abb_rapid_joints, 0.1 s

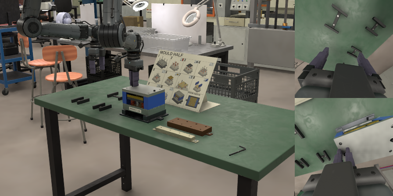R joints -18 11 -27 104 -10 -83 49, 264 -112 147, 0 1 -100, -18 -98 -1, 14. L joints -21 4 -8 108 -9 -86 -53, 301 199 170, 0 0 -100, -94 -34 0, 94. Torso joints 767. Base. Camera -1060 -1389 622, 71 64 -29, 66 -75 -2
T_ROB_R: MoveAbsJ [-18.4,10.5,-27.0,103.9,-9.5,-82.6,48.7], vmax, fine, tool0;
T_ROB_R: g_MoveTo 14.2;
T_ROB_L: MoveAbsJ [-20.9,3.8,-7.8,107.7,-8.7,-86.2,-52.8], vmax, fine, tool0;
T_ROB_L: g_MoveTo 93.7;
Set_torso [766.8];
Set_base [0.0,0.0,0.0];

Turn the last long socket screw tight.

T_ROB_R: MoveAbsJ [-18.5,12.8,-31.8,104.7,-7.2,-82.2,51.6], vmax, fine, tool0;
T_ROB_L: MoveAbsJ [-21.2,3.8,-7.5,107.9,-8.8,-86.3,-53.0], vmax, fine, tool0;
Set_base [0.1,-0.2,0.0];
